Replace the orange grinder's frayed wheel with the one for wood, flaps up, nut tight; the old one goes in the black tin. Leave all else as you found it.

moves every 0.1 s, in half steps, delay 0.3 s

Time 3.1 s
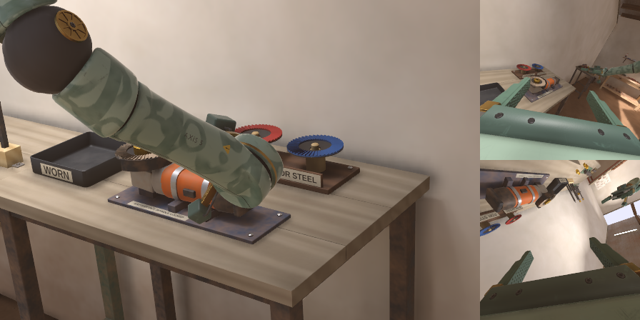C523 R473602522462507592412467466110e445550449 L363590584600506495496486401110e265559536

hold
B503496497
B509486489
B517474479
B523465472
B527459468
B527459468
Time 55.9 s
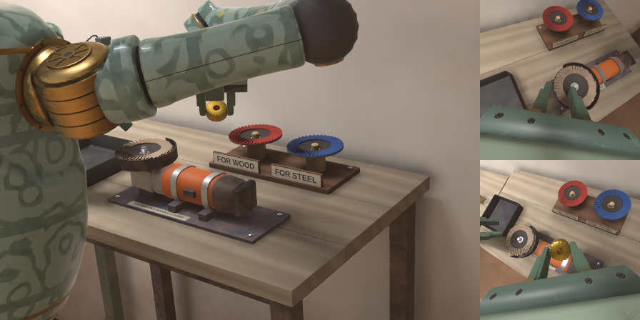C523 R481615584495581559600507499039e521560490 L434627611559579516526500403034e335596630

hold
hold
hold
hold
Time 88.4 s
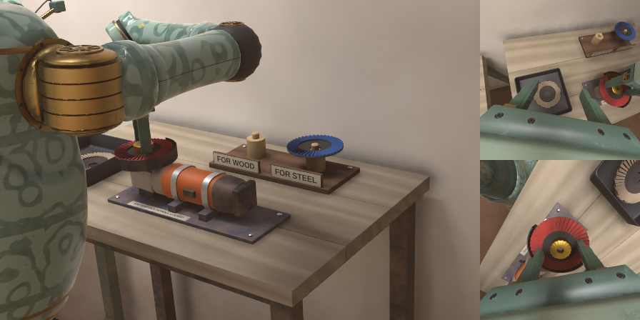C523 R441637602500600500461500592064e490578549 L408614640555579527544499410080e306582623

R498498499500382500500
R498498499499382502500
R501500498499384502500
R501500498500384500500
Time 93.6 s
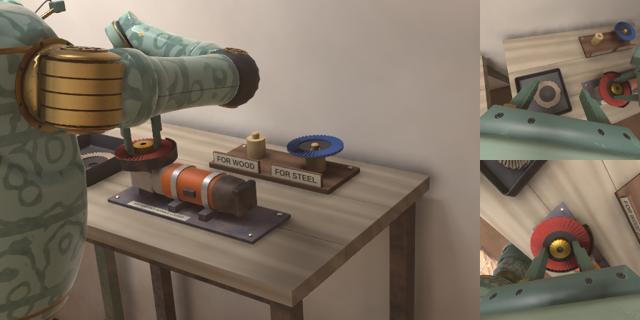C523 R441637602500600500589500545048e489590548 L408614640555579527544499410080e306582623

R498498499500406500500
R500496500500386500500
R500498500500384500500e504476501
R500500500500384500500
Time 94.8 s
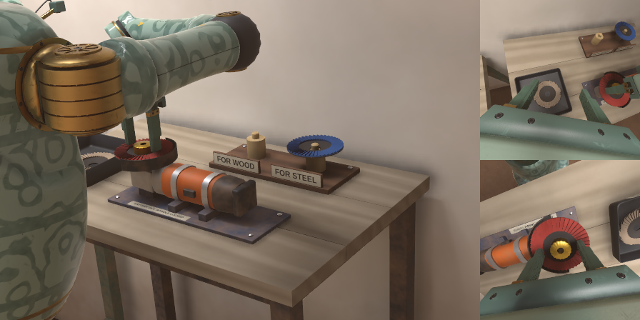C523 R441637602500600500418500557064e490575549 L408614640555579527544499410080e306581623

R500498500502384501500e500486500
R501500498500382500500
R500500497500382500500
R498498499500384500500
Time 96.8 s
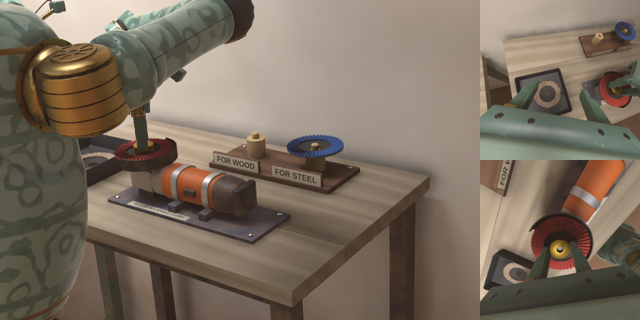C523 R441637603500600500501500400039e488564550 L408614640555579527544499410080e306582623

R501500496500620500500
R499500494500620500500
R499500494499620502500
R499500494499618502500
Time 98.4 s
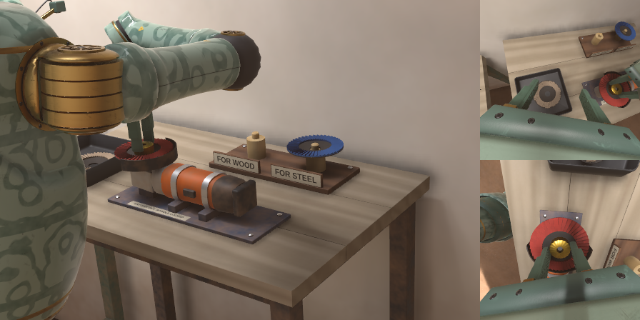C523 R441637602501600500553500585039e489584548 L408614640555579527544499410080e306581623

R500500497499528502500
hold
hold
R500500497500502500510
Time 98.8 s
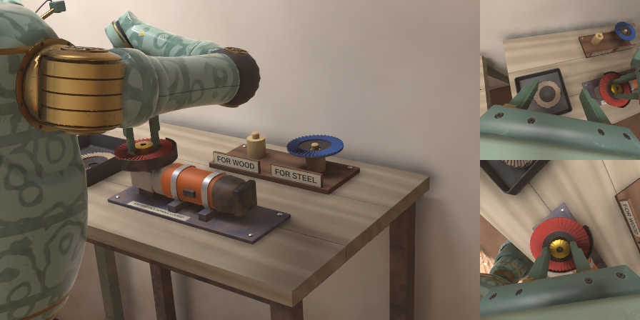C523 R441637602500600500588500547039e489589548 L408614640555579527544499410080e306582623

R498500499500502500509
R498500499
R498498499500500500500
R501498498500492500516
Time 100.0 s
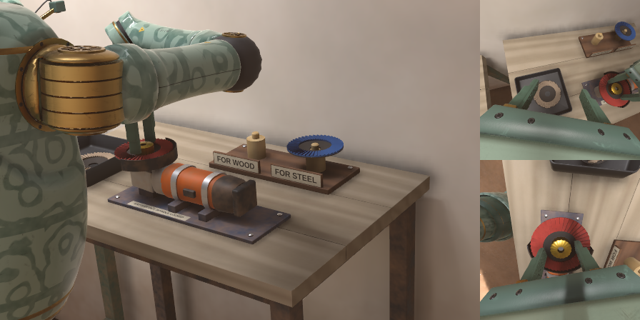C523 R441637602500600500526500597041e490583548 L408614640555579527544499410080e306582623

R498498496500550500490
R498498496500594500500
R498498496499616502490
R500498497499612502490
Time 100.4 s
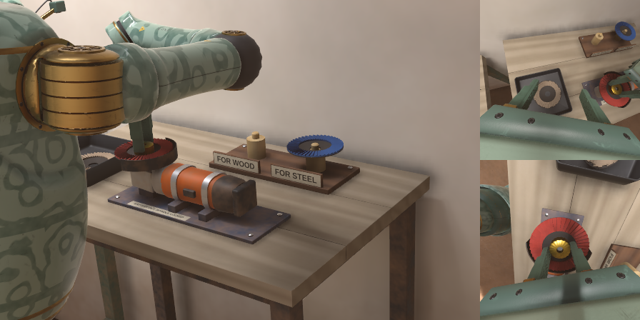C523 R441637602500600500527500596039e490583548 L408614640555579527544499410080e306582623

R500500497500572500490
R500500497500528500500
hold
hold
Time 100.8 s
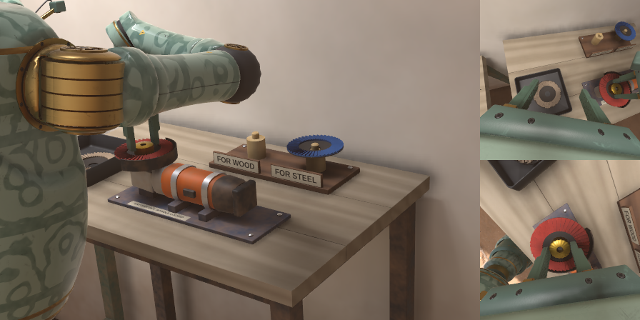C523 R441637602500600500586500551040e489588548 L408614640555579527544499410080e306582623

hold
hold
R498500499500502500517
hold
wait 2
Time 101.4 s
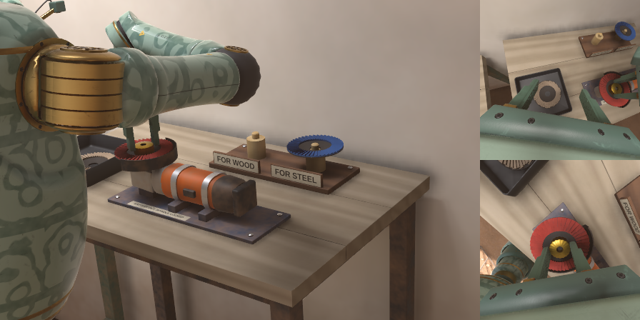C523 R441637602500600500589500546038e489589548 L408614640555579527544499410080e306582623

R500488497500500500514
R500470497
R512454495506494499520
R534446487517482501500
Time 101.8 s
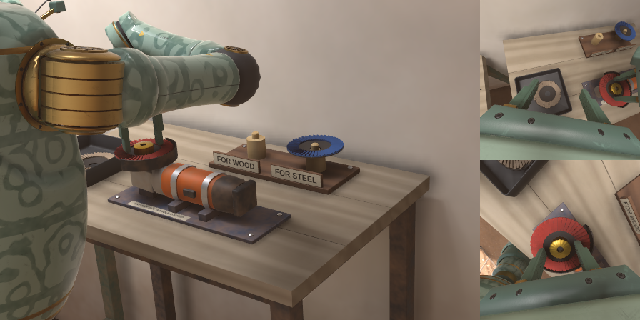C523 R441637602500600500589500546069e489588548 L408614640555579527544499410080e306582623

R557448477528470500500e571492442
R575458468537462496500
R582464466542458493500
R582462466543456489500
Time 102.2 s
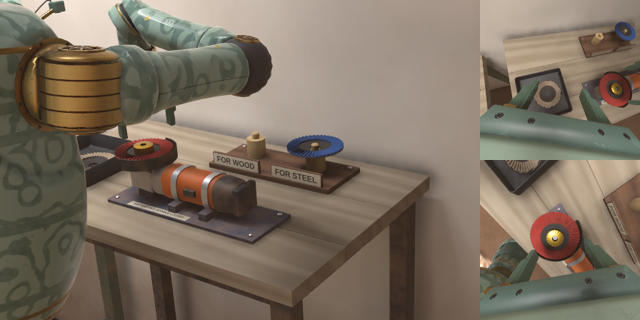C523 R446627600499600510584495554089e494584545 L408614640556579527544499410080e306582623

R579462467543458486500
R576464467541462485500
R567468472534470484500
R549476478526478487500
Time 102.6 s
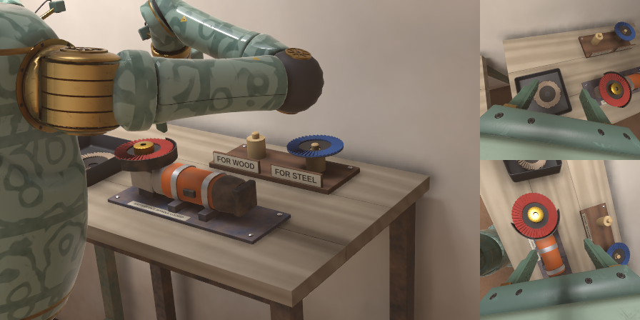C523 R464618593498591540562469572089e512585523 L408614640556579527544499410080e306582623

R529484487518486491500
hold
R503500500
hold
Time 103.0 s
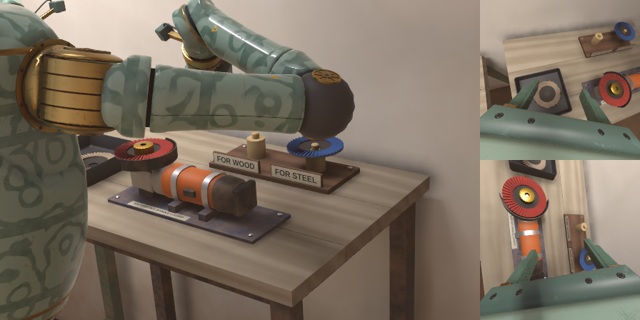C523 R477612587496580560541446573089e520587499 L408614640556579527544499410080e306582623

hold
hold
hold
R500500500
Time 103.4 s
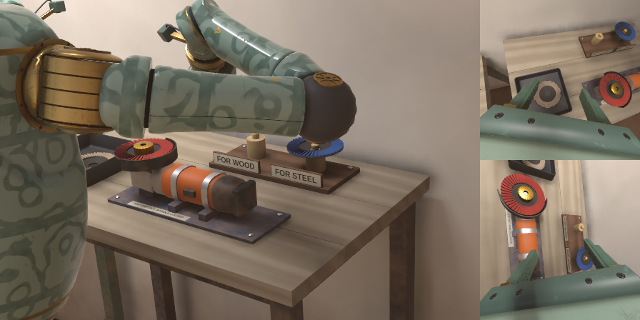C523 R478612587497579562540444573089e520587496 L408614640555579527544499410080e306582623

hold
R500500500
hold
hold
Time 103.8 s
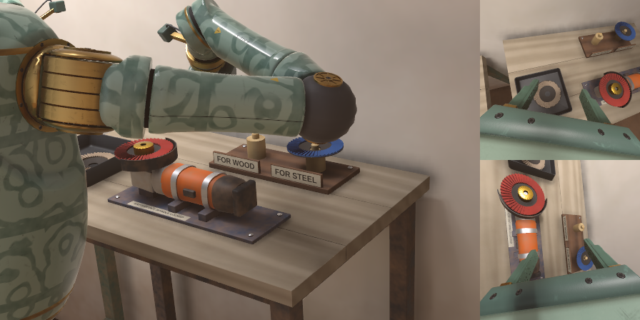C523 R478612587497579562540445573089e520587496 L408614640555579527544499410080e306582623

hold
hold
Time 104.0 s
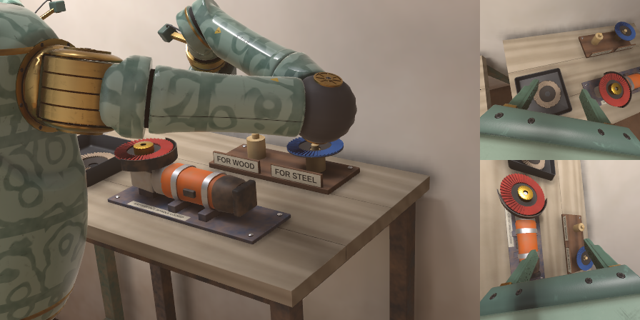C523 R478612587497579562540445573089e520587496 L408614640555579527544500410080e306582623

hold
hold
hold
hold
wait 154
done
